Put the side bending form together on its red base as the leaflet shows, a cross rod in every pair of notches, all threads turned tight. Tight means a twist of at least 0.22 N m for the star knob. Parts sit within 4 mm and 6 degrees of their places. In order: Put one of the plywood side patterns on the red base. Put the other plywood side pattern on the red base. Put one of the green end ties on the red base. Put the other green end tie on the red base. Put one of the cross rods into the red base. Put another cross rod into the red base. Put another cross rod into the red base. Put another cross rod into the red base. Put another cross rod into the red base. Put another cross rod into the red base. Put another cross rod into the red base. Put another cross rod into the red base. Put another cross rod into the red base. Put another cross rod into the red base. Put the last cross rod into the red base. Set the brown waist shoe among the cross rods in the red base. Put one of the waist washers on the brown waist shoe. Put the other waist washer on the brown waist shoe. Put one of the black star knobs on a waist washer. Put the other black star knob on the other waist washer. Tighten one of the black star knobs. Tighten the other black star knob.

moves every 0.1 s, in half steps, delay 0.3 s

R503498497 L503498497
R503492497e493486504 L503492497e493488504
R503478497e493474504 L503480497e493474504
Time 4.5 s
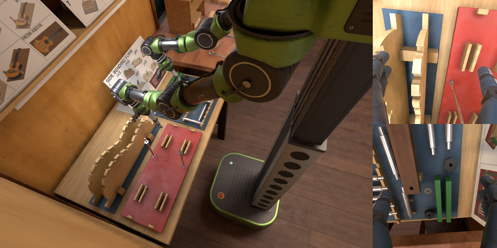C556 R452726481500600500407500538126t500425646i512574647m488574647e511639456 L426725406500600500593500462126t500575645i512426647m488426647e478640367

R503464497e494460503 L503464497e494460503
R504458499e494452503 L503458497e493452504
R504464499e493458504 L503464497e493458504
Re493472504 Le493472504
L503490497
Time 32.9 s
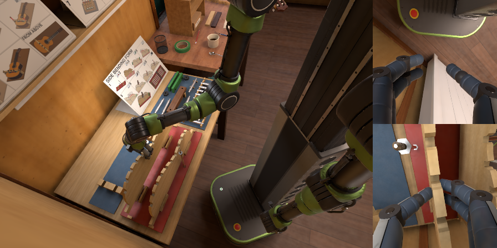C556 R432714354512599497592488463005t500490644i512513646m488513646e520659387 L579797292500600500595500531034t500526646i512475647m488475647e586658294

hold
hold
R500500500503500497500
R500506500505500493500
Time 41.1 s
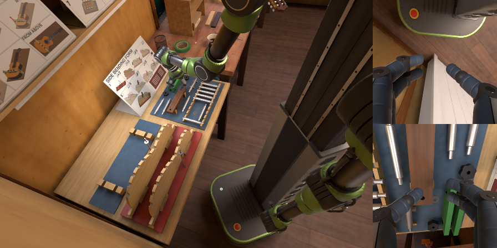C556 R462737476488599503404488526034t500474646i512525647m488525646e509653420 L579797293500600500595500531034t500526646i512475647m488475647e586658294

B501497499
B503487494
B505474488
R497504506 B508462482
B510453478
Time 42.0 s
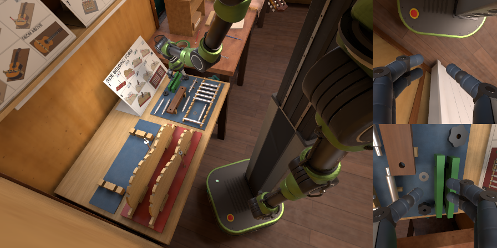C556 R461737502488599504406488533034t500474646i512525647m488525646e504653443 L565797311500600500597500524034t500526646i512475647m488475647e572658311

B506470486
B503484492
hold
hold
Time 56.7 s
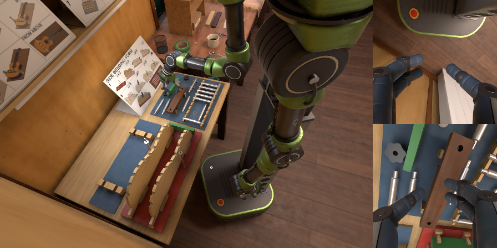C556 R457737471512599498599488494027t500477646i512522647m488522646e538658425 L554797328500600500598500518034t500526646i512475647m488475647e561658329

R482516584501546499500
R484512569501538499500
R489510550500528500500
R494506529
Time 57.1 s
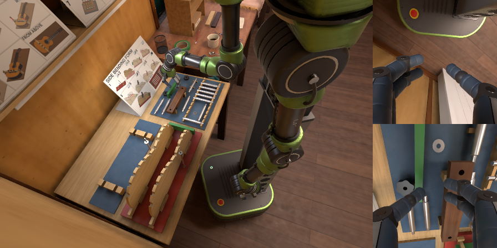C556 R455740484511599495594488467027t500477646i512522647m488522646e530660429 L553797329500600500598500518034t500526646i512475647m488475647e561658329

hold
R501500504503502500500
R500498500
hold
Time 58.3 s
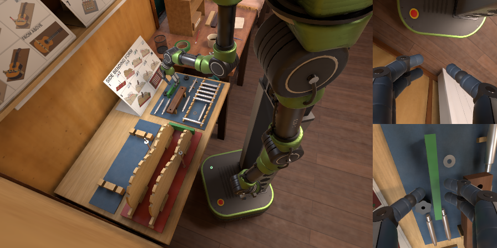C556 R453746491511599495588488455027t500477646i512522647m488522646e525660433 L553797329500600500598500518034t500526646i512475647m488475647e561658329

hold
hold
hold
hold
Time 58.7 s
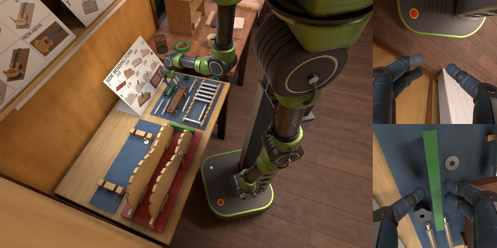C556 R454750491511599495588488455027t500477646i512522647m488522646e524660434 L553797329500600500598500518034t500526646i512475647m488475647e561658329

Rt500506500i500495500m500495500
hold
Rt500506500i500495500
Rt500506500i500495500m500495500
Rt500506500i500495500m500495500
Rt500505500i500495500
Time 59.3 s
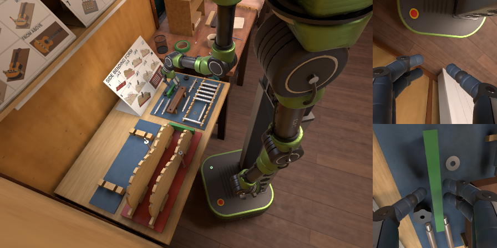C556 R453750491511599495588488455019t500482646i512518647m488518646e524660434 L553797329500600500598500518034t500526646i512475647m488475647e561658329

Rt500501500i500495500m500495500
Rt500509496i500493498m500494498
Rt500517491i500488494m500488494
Rt500520490i500487494m500487494
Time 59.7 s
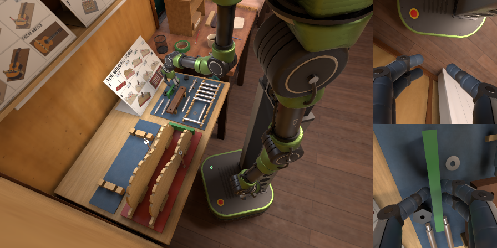C556 R454750491511599495588488455011t500486646i512514647m488515647e524660434 L553797329500600500598500518034t500526646i512475647m488475647e561658329

R501492499t500516492i500489494m500489495
R503478500t500517492i500486494m500486495
R501458489500496500500t500518491i500484493m500485494
R500436470500490500500t500519490m500484493
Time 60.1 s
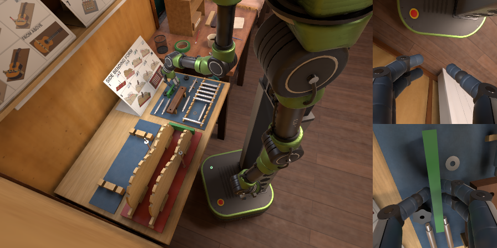C556 R454750491511599495588488455008t500488645i512513647m488514646e524660434 L553797329500600500598500518034t500526646i512475647m488475647e561658329

R499426436500482500500i500483493
R498428402500472500500t500520491
R498438375500464500500m500483493
R497450360499458499500i500482493
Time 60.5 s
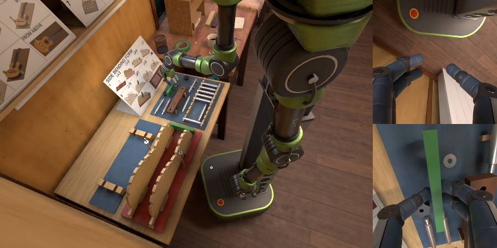C556 R453745489511599495589488457008t500488645i512513646m488514646e526660432 L553797329500600500598500518034t500526646i512475647m488475647e561658329

R497460354497458500500t500520490
R497470354497458500500i500483493
R497478371497462500500t500519491m500484493
R498484399499470501500
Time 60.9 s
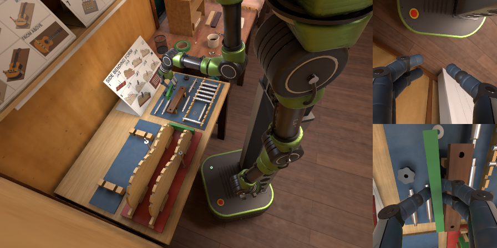C556 R453734470512599498596488475008t500488645i512513646m488514646e539658427 L553797328500600500598500518034t500526646i512475647m488475647e561658329

R498490432499480501500t500518492i500484494m500485494
hold
Rt500517492
Ri500485493
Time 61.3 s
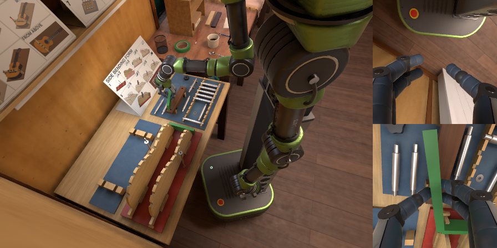C556 R452731450512599500599488495008t500488645i512513647m488514646e546657430 L553797328500600500598500518034t500526646i512475647m488475647e561658329

hold
hold
B500501500
B504508496
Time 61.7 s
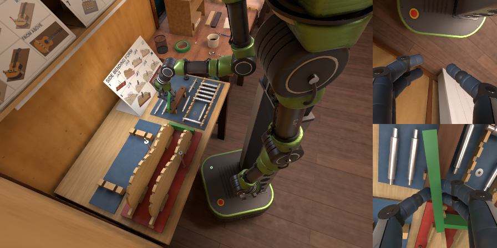C556 R452730447512599500599488498008t500488645i512513647m488514646e546657430 L553797328500600500598500518034t500526646i512475647m488475647e561658329

B511520489
B518533481
B523543475
B526550472
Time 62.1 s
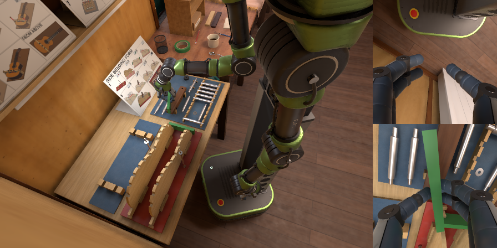C556 R452730447512599499599488497008t500488645i512513646m488514646e545657426 L553796327500600499599500517034t500526646i512475647m488475647e559658325

R496498493 B527551472
B525546474
B520537479
B513525485
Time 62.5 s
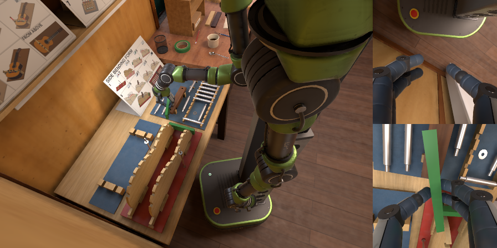C556 R450730432512599499599488490008t500488645i512513646m488514646e542657405 L541797306500600500600500510034t500526646i512475647m488475647e547658303

B506511493
hold
hold
hold
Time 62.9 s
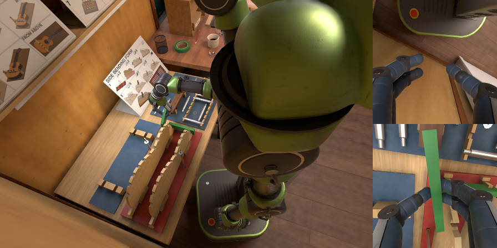C556 R447730422512599499598488484008t500488645i512513646m488514646e538657393 L531797291500600500600500504034t500526646i512475647m488475647e539658290

hold
hold
R497490494500496500500
R500478497500490500500
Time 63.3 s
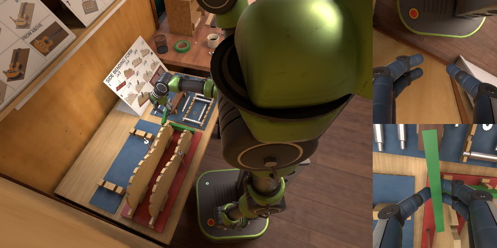C556 R448730424512599498598488484008t500488645i512513646m488514646e539657394 L532796292500600499600500504034t500526646i512475647m488475647e539658291

R500444497500486500500
R500412492500484500500
R497398473500476500500
R493404450500468500500
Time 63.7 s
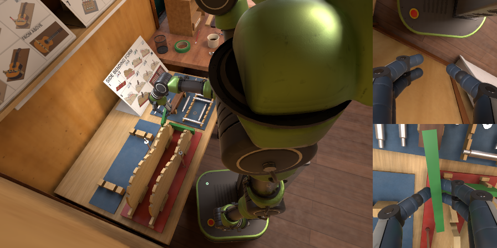C556 R447728423512599499598488487008t500488645i512513646m488514646e539657393 L532797291500600500600500504034t500526646i512475647m488475647e539658291

R487418420499460499500
R482432397499454499500
R479444381499450499500
R478454371499448499500
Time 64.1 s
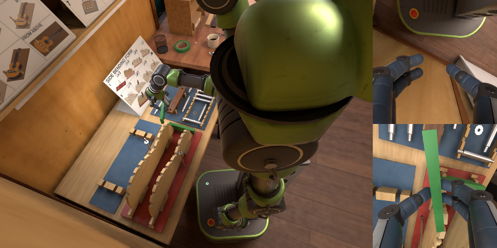C556 R447714418511599501599489500008t500488645i512513646m488514646e541657395 L532797292500600500600500504034t500526646i512475647m488475647e539658291

R477462364499448499500
R474464359497448500500
R475466353497450500500
R473464351497452500500
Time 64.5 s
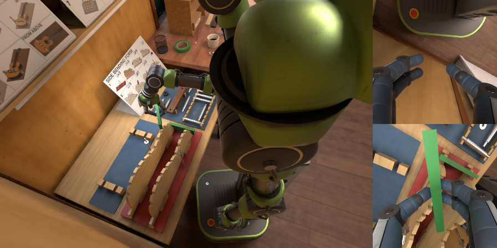C556 R443705400512599504596488527008t500488645i512513646m488514646e539657402 L532797292500600500600500504034t500526646i512475647m488475647e539658291

R475466350499454499500
R475470350499456499500
R475478350499456499500
R474488349497458500500
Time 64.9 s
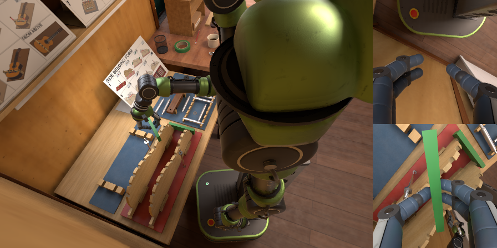C556 R439699378510599507585487551008t500488645i512513646m488514646e528659405 L532797292500600500600500504034t500526646i512475647m488475647e539658291

R474496349497462500500
R472500347497466500500t500516493
R472502347499468501500
R474504349499472501500
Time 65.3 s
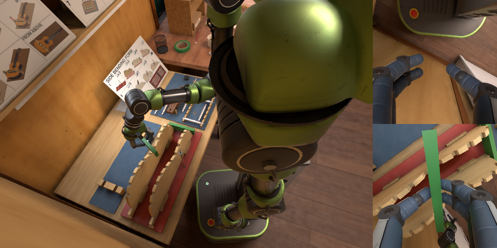C556 R435696354509599510570487570008t500488645i512513646m488514646e514660400 L532797292500600500600500504034t500526646i512475647m488475647e539658291

R476506357499478501500
R478512366497482500500
R478530371497484500500
R479550373497482500500
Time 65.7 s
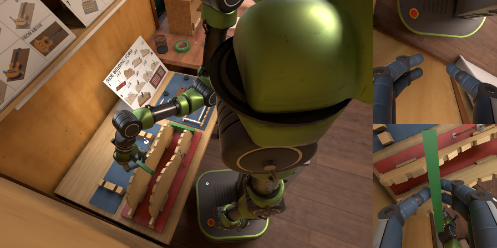C556 R431697331507599511557487581008t500488645i512513646m488513646e501658389 L532797292500600500600500504034t500526646i512475647m488475647e539658291

R478570377499478501500
R480584386499474501500
R485590409499478501500
R490592436497482500500
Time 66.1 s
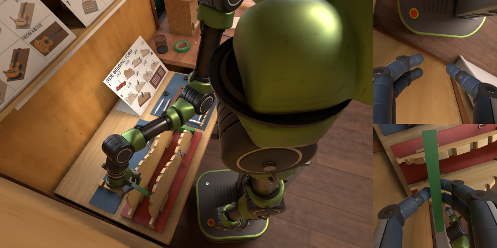C556 R427702310506599512549487586008t500488645i512513646m488513646e492654377 L532797292500600500600500504034t500526646i512475647m488475647e539658291

R496590463
R498588483
R499586496499498501500
R501584501
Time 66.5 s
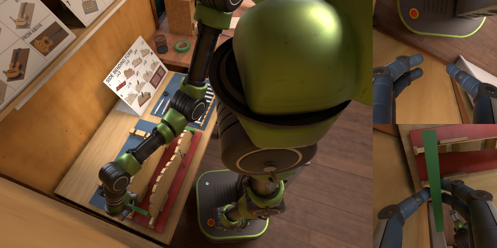C556 R425716295505599512538486591008t500488645i512513646m488513646e486649368 L532797291500600500600500504034t500526646i512475647m488475647e539658291

R500574503
R503560503
R503538503
hold
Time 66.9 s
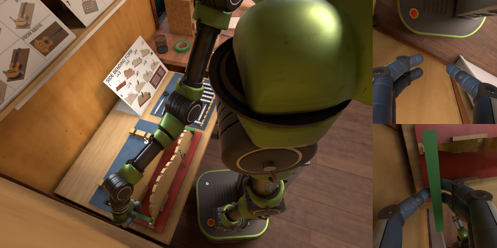C556 R424730294505599512537487592008t500488645i512513646m488513646e483646364 L532797292500600500600500504034t500526646i512475647m488475647e539658291

hold
R501500501499500501500
hold
hold
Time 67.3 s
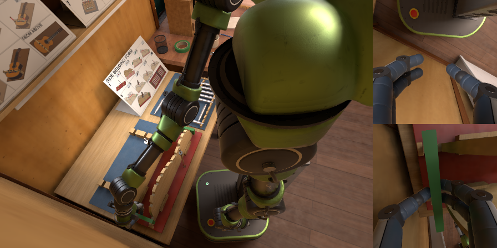C556 R424736294505599512537487592008t500488645i512513646m488513646e481644363 L532797291500600500600500504034t500526646i512475647m488475647e539658291

R501502507499500499500
R502508511497502497500
R501518513
R501526510
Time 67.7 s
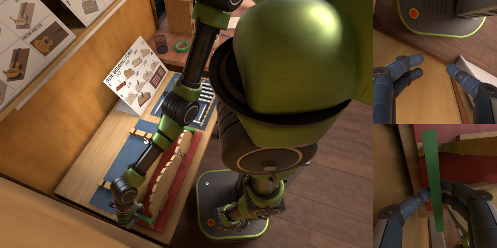C556 R424737294505599512537488592008t500488645i512513646m488513646e481644363 L532797292500600500600500504034t500526646i512475647m488475647e539658291

R501530504
R503530503
R503528503
R503524503t500512495i500488495m500488495
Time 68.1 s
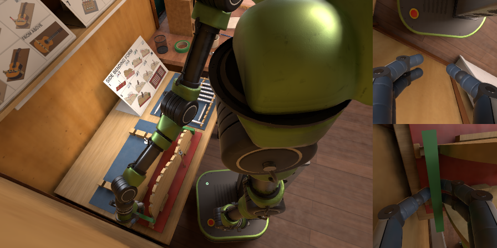C556 R424740295506599511537488592008t500488645i512513646m488513646e480643362 L532797292500600500600500504034t500526646i512475647m488475647e539658291

Rt500504499i500496499m500496499
R501508501t500499500i500501500m500501500
Rt500498500i500502500m500502500
Rt500497500i500503500m500503500
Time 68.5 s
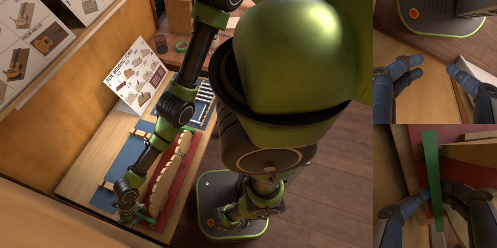C556 R424745296506599511538488592009t500487645i512513646m488514646e477641359 L532797291500600500600500504034t500526646i512475647m488475647e539658291

Rt500496500i500504500m500504500
Rt500493500i500505500m500505500
Rt500495500i500503500m500503500
Ri500502500
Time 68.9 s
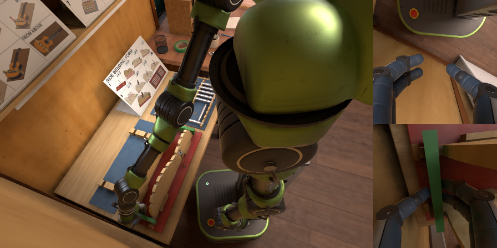C556 R424745295506599511538488592015t500484645i512517647m488517647e476640359 L532797292500600500600500504034t500526646i512475647m488475647e539658291

hold
hold
R503498503
hold
hold
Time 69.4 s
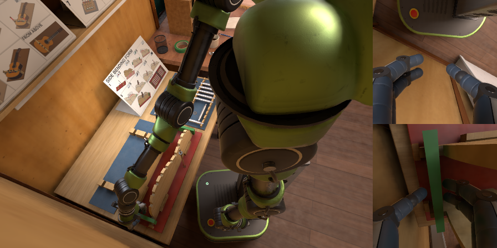C556 R424745295506599511538488592023t500479646i512520647m488520647e477640359 L532797292500600500600500504034t500526646i512475647m488475647e539658291

hold
hold
hold
R503498503
R504496504
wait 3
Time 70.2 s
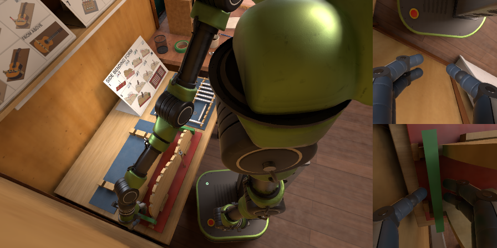C556 R424745296506599511538488592023t500479646i512520647m488520647e477641359 L532797292500600500600500504034t500526646i512475647m488475647e539658291

hold
R501484501
R500464500
R501436499
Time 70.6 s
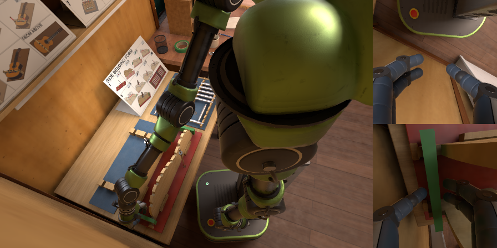C556 R425745296506599511538488592023t500479646i512520647m488520647e478641360 L532797292500600500600500504034t500526646i512475647m488475647e539658291

R501408499t500496500i500504500m500504500
R501382504500498500500t500487500i500512500m500512500
R502362511500494500500t500479500i500520500m500520500
R503352516500492500500t500474500i500526500m500526500
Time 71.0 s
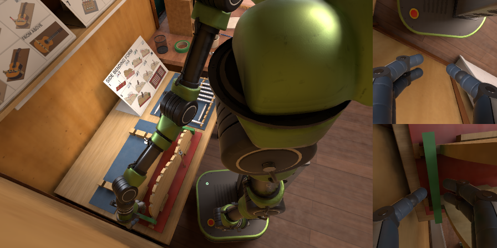C556 R424737295506599510537488592024t500479646i512520647m488520647e482645364 L532797291500600500600500504034t500526646i512475647m488475647e539658291

R505350523500488500500t500473500i500528500m500528500
R507356534500482500500t500473500i500528500m500529500
R509372549500474500500t500472499i500528499m500524500
R511404566500464500500i500519499
